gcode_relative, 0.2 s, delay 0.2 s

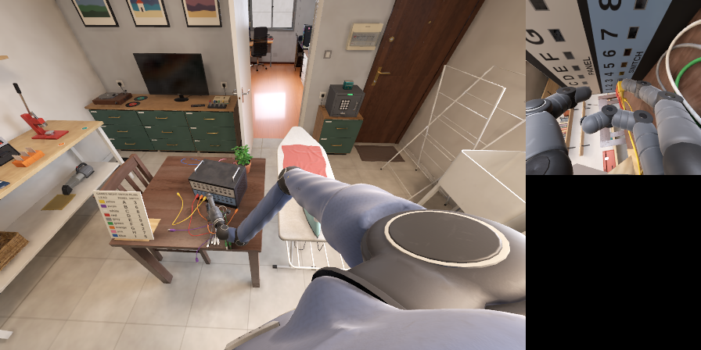R 901 -152 836, 99 -4 -13, -12 12 -99, 23, tips 0 -47 167, 15 23 177, -15 -25 119. Base. Camera 127 -52 1732, 61 -39 -69, -54 -84 0

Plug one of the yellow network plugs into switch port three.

G91 G1 X-16.1 Y11.4 Z11.5 A-18.3 B4.5 C1.6 S23.6
M100 (index) 0.0 -0.2 0.9
